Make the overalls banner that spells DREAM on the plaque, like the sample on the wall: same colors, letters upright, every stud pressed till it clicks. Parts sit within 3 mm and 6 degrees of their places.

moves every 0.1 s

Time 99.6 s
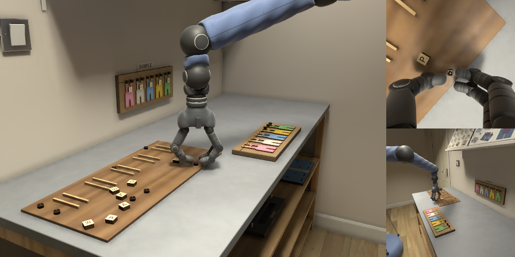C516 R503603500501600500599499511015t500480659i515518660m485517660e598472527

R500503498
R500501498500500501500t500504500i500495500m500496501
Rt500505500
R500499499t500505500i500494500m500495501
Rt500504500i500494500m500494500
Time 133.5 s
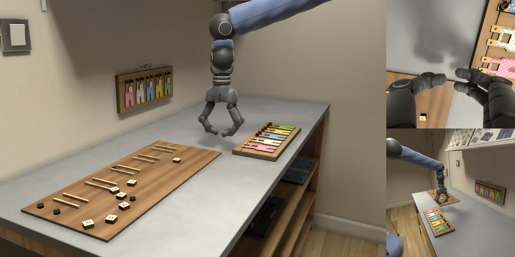C516 R521593540500600500592500462015t500480659i515518660m485518660e621463535

R444498465500511500500
R444499463500511501500
R445498464501511501500
R445498465501511500500
R444498464501511500500e445510471
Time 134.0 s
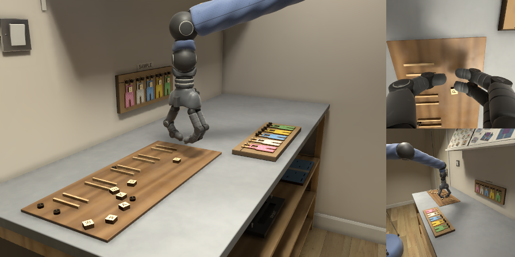C516 R491593521501600500582499443015t500480659i515518660m485518660e592467525

R445498464501511501500e446509470
R445497465500511501500e446508466
R444498464500511501500
R444499464501511501500e443503456
R448501465501510500500e446503452
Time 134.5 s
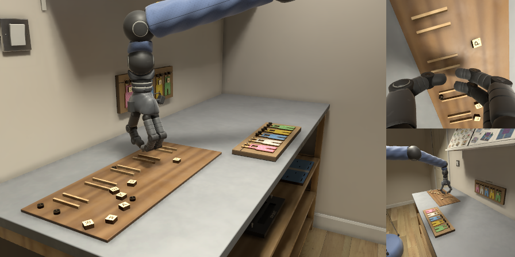C516 R460594503501600499569499427015t500480659i515518660m485518660e563470505

R449498468501509501500e450508452
R458504472501507501500e457513454
R468510479501505501500e468518460
R482513488501503501500e479517472
R495514495
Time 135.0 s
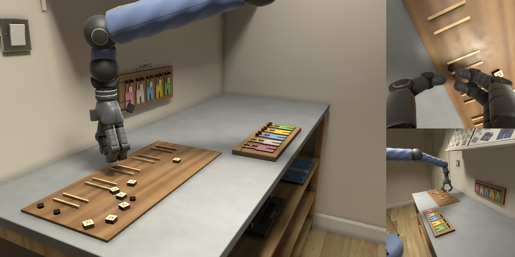C516 R440596491501600500560499420015t500480659i515518660m485518660e543475485

R501507499
hold
hold
hold
R500499499500501500500
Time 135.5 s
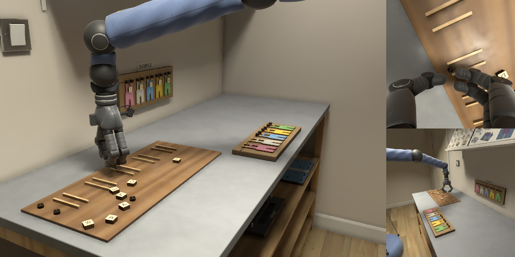C516 R440600490500600500559500420015t500480659i515518660m485518660e543476485

hold
R501501499500499500500
R502504500500496500500
R502507500500495500500
R501507499
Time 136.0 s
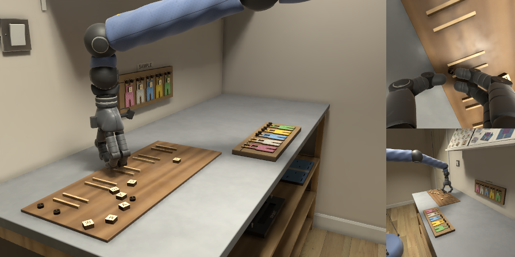C516 R440602491500600500562500422015t500480659i515518660m485518660e543477484

R501505498
R501502498
R501500498t500505500i500495500m500495500
R501500498
Rt500505500i500495500m500495500
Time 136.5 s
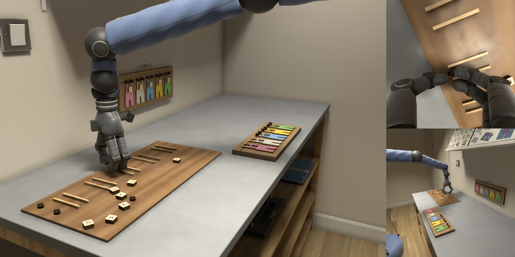C516 R440604491500600500563500422009t500484659i515515660m485515660e542479483

Rt500504500i500495500m500495500
Rt500499500i500499500m500495500
Ri500500499m500495500
Rt500501499i500498499m500500499
Rt500504498i500497499m500500499
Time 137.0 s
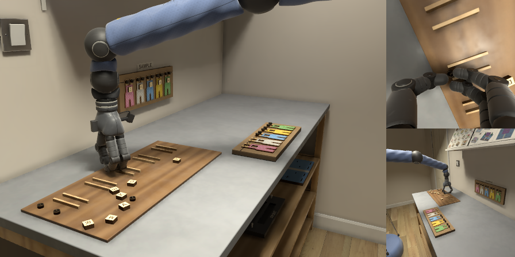C516 R440604491500600500563500422005t500484659i515514660m485508660e542479483

Rt500505498i500496499m500500499
R502499499
Ri500495498
hold
hold
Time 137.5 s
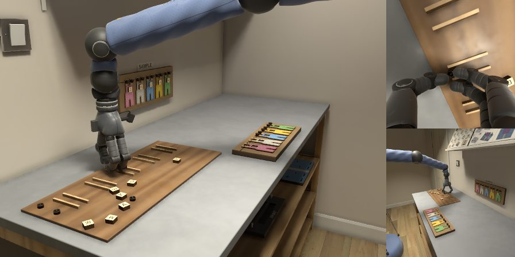C516 R440604491500600500563500422004t500485659i515514661m485509659e543479484

R501493499
R503485499
R511475504500499500500
R522471512500498500500
R539479521500496500500
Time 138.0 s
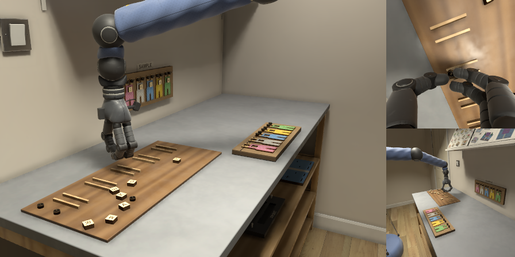C516 R447595494500600500564500424004t500485659i515514661m485509659e548473491

R553489528500495500500
R560496532499494500500
R559498532499493499500
R559499531499493499500e548491535
R558499530500492499500
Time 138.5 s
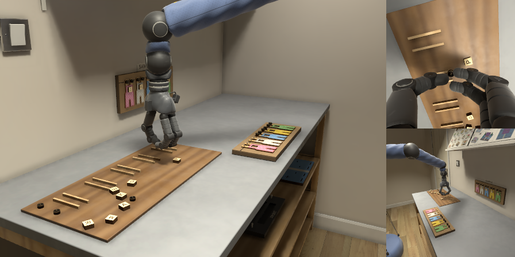C516 R475593510499600500572501431004t500485659i515514661m485509659e576466516

R560498531500492499500
R559499531499493499500
R560498533499493500500
R559499532499493500500
R559499531500493499500e550495518
